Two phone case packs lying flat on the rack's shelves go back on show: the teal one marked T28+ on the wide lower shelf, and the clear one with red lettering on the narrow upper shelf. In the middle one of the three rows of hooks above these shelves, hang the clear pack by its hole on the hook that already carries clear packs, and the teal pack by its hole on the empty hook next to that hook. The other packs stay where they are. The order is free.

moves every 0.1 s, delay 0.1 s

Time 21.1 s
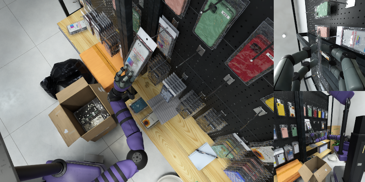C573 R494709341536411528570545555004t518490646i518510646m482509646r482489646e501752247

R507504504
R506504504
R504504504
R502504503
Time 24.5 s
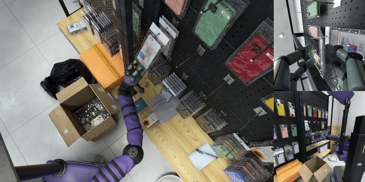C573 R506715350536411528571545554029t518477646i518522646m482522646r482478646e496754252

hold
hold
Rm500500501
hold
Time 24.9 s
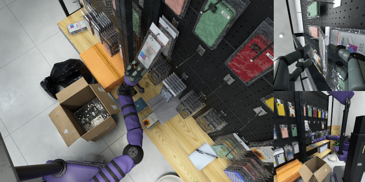C573 R506715350536411528571545554034t518475647i518525647m482525646r482475646e496754252

hold
hold
R497507498
R494515495
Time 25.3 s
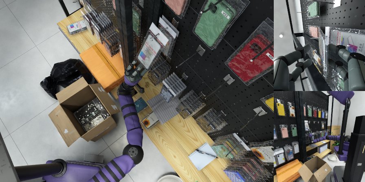C573 R506715350536411528571545554034t518475647i518525647m482525647r482475646e496754252

R491523492
R488527490499500501500
R484528489495498504500
R482528488491496507500
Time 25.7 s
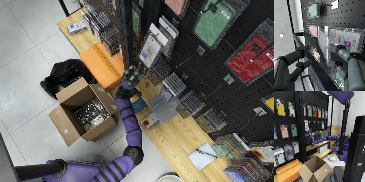C573 R503722348536411528570546554034t518475647i518525647m482525647r482475646e497759250

R485526488488495509500
R488524489486495509500
R493523490486496509500
R496523491486496509500
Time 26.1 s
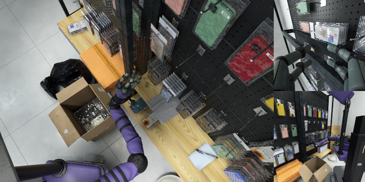C573 R496736342545423546559564549034t518475647i518525647m482525647r482475646e502763241

R498524491486496510500
R499524491485496510500
R500524492485495509500
R502524492486495509500
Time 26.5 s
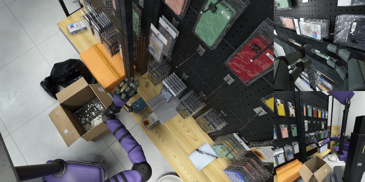C573 R495748339552443564546582535034t518475647i518525647m482525647r482475646e507765231

R502525492485496510500
R502525491485496510500
R503524491485496509500
R504524491485496509500
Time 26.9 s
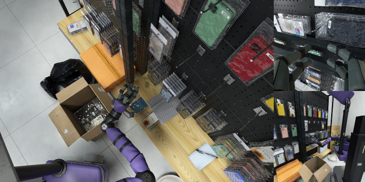C573 R495758336553464577533592521034t518475647i518525647m482525647r482475646e511765221

R504525491485497510500
R504526490485497510500
R504525490485496510500
R504525490485496510500
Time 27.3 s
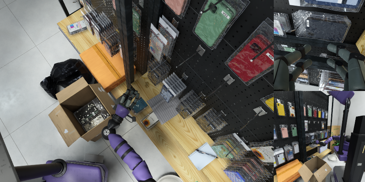C573 R497772331552494585516599497034t518475647i518525647m482525647r482475646e514761213

R503526489485496510500
R503526488485497510500
R503526488485497510500
R503526488485497510500
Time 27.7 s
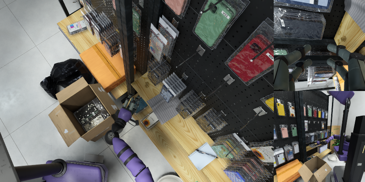C573 R499785326546521586502597476034t518475647i518525647m482525647r482475646e516755206

R503526487485497510500
R503526486485497510500
R503527485485497510500
R502527485485497510500
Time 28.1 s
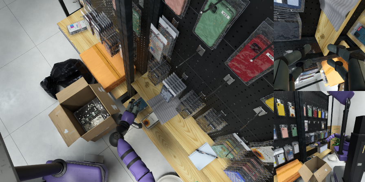C573 R500797321537546581489588455034t518475647i518525647m482525647r482475646e518746201

R502524487486497509500
R501521488488497508500
R500516490491498507500
R501510493494499505500
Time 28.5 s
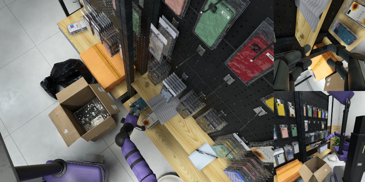C573 R500809314526566571480575437034t518475647i518525647m482525647r482475646e518737201

R501505497
hold
hold
hold
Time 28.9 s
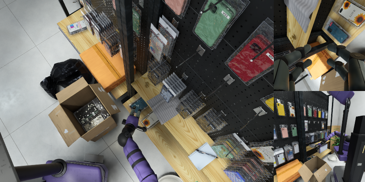C573 R500812312522571567478571433034t518475647i518525647m482525647r482475646e518734201

R500500500
R500504500e500502501
R500509500e500509500
R500513500e499514500
R500517500e500518500
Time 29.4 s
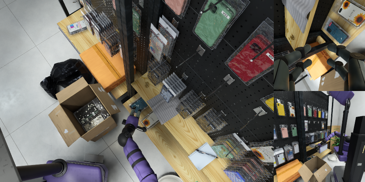C573 R500815312522571567478571433034t518475647i518525647m482525647r482475646e518736201

R499521500e500521501
R500524500e500523501
R500525500e500524500
R500522500e500523500
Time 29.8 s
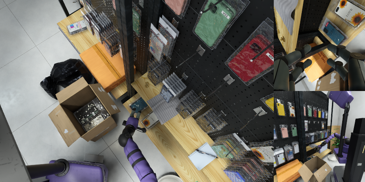C573 R500825312522571567478571433034t518475647i518525647m482525647r482475646e518746201

R500521500e500522500
R500520500e500521500
R500519499e499518500
R500519500e500519500
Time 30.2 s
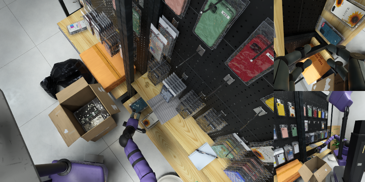C573 R500835312522570567478571433034t518475647i518525647m482525647r482475646e518755201

R500519500e500520500
R500518500e500519500
R500518500e500518500
R500519500e500520500
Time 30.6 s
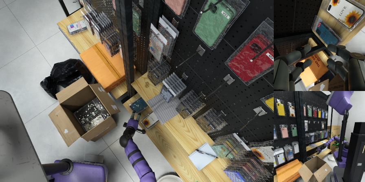C573 R500843312522570567478571433034t518475647i518525647m482525647r482475646e518764201

R500519500e500520500
R500518500e500518500
R500517500e500517500
R500517500e500517500
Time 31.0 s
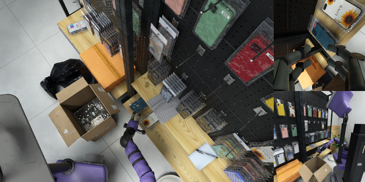C573 R500851312522570567478571433034t518475647i518525647m482525647r482475646e518773201

R500517500e500517500
R500518500e500518500
R500519500e500519500
R500519500e500520500
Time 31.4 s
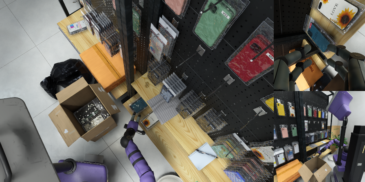C573 R500859312522571567478571433034t518475647i518525647m482525647r482475646e518780201

R500517500e500518500
R500516500e500516500
R500517499e499516500
R500517500e500518499
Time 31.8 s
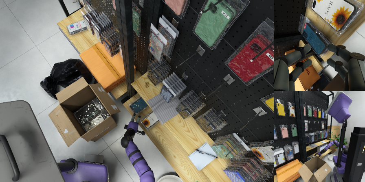C573 R500868312522570567478571433034t518475647i518525647m482525647r482475646e518788201

R500514500e499515499
R500509500e500510499
R499504500
hold
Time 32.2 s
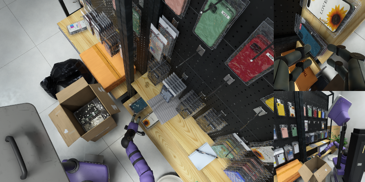C573 R500873312522570567478571433034t518475647i518525647m482525647r482475646e518795201

hold
hold
R502501507
R505501514500499500500
R508501522
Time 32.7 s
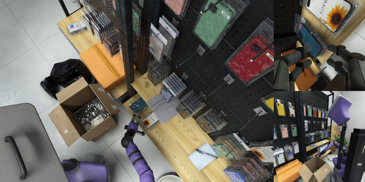C573 R500873313522570567478571433034t518475647i518525647m482525647r482475646e518795202

R510502529500498500500
R512502536499498500500
R514502540499498500500
R514503541500497500500
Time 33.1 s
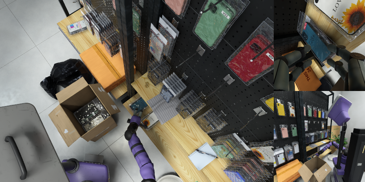C573 R505874326521571567479570432034t518475647i518525647m482525647r482475646e516794213

R513505538
R510510528500499500500e493511523
R506515518500499500500e496517514
R503515508e498515508
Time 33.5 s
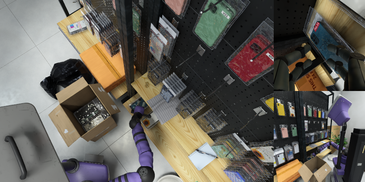C573 R510877342518571568481570431034t518475647i518525647m482525647r482475646e512794227

R500512502e499510504
R496507496
R490503492m500502500
R486502489m500504500
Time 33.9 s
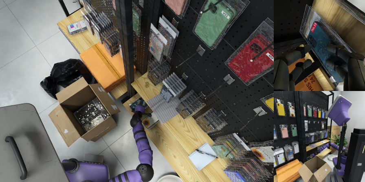C573 R510881344518571568482570431032t518475647i518523646m482522646r482475646e511799229

R484502488i500503501
R483502487i500504501m500506501
R483502487
R485502489i500505501m500507501
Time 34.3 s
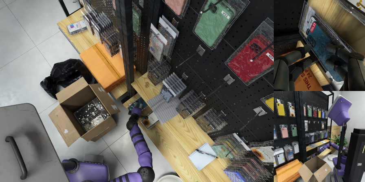C573 R504881339518571568482570431032t518475647i518523646m482521646r482475646e513800225

R487501490501500500500m500507501
R489496490503500499500i500506501m500508501
R489490488506500498500
R483490479510502497500
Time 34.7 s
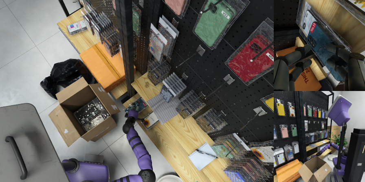C573 R498881335519570569482571432034t518475647i518525647m482526647r482475646e514802221

R477494469512505496500i500499500m500498500
R472497462514507496500i500497500m500496500
R471500459515508495500
R475508465516508494500e490552475
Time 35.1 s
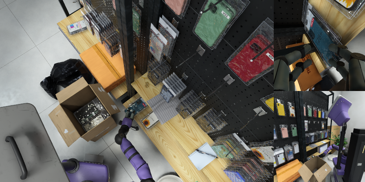C573 R489878322527556578483583446036t518475647i518527647m482528647r482475646e516818207

R482516475516508494500e488541491
R489523486515507494500e488533502
R495525495513506494500e489528508
R498521498510504495500e490521510
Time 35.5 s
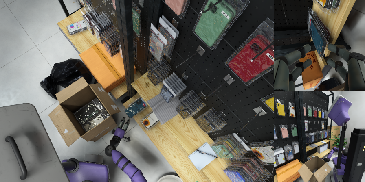C573 R481883311540534585486594469034t518475647i518525647m482525647r482475646e512836201

R499514499506503497500e493513508
R500507500503501499500e496506505
hold
R500500500
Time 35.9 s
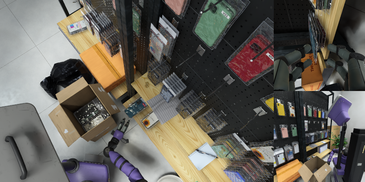C573 R481890311545523586489597480034t518475647i518525647m482525647r482475646e508843204

hold
R501500501
R505500506500500499500e502492510
R508500511502500499500e503485520
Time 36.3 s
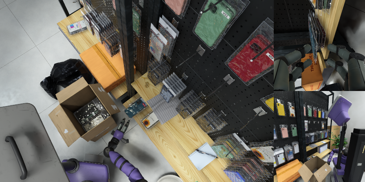C573 R481890311545523586489597480034t518475647i518525647m482525647r482475646e508842204

R508500514505500498500e501488523
R509500516507499496500e499492523
R509501517509499495500e497494524
R509501516510499495500t500503500i500496500m500496500r500502501e494497524
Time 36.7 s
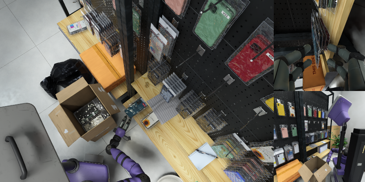C573 R485890317545515588493599486034t518475647i518525647m482525647r482475646e509837214

R507501513508499496500t500505500i500494500m500494500r500504501e494499520
R505500510506500497500t500505500i500494500e495500515
R502500506t500504500m500495500r500506500
R500500502t500503499i500495498m500495498r500505498
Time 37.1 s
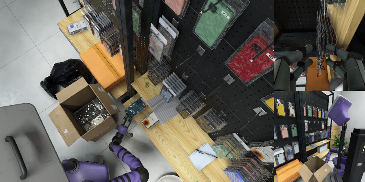C573 R488890323545501589500600499025t518479647i518521647m482521647r482477647e507836223

R500500500500500500500t500508497i500487495m500487496r500512496
Rt500504500i500497500m500497500r500504500
Rt500503501i500497501m500497501r500502501
Rt500501502i500503502m500499502r500501502
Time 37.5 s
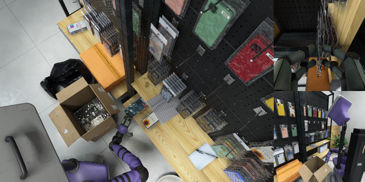C573 R488890324545500589500600500012t518485645i518513645m482513645r482485645e506837223

Rt500504501i500503501m500496501r500503501
Rt500505500m500495500r500504500
Rt500503500m500499500r500505500
Rt500506497i500492497m500491496r500508497
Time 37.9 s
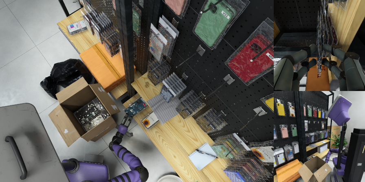C573 R488890323545500589500600500012t518488647i518515647m482512647r482487647e506837223

Rt500516492i500476489m500475487r500523488
Rt500526484i500463478m500461474r500535477
Rt500528483i500463476m500458470r500538473
Rm500459471r500538474
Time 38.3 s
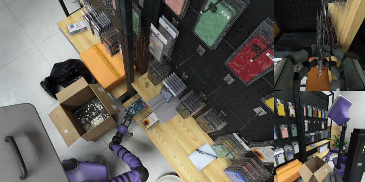C573 R488890324545500589500600500005t518490646i518511645m482510646r482490646e507837223

hold
hold
R499492496501500499500
R498483492502499497500
R501477485505498493500
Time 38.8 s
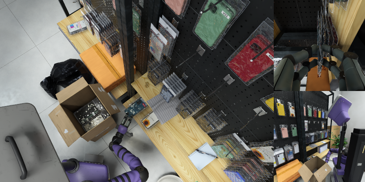C573 R488888323545500589501600500004t518491646i518511645m482510646r482490645e507836223

R503474477507497489500
R503472470509496487500e510484485
R500470465510495486500
R497468463511495486500
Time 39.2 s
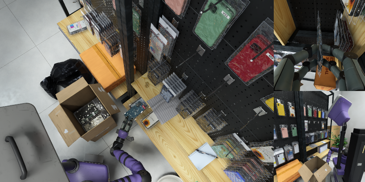C573 R488879315541488591513599508004t518491646i518511645m482510646r482490645e511830217

R494466462512496486500
R492463465512497486500
R492460469511498487500e507489474
R495455475511498488500e507485473
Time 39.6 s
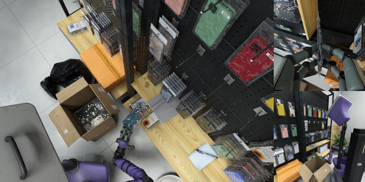C573 R486861297528463589534590526004t518491646i518511645m482510646r482490646e515824209

R497451482512498489500e506483475
R501449490511498490500e505480476
R506449496509499491500
R509448500508500492500
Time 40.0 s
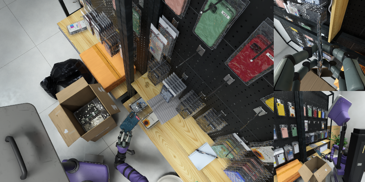C573 R484843288520448583546580539004t518491646i518511645m482510646r482490645e517816197

R510448503508500494500
R511449506507500495500
R512449507506501495500
R513449508505501495500
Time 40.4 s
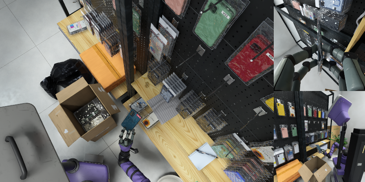C573 R488816289513436576555568549004t518491646i518511645m482510646r482490645e518800194

R513449508505501496500e495461499
R513449508505501497500
R513449509505501497500
R514449508504501497500
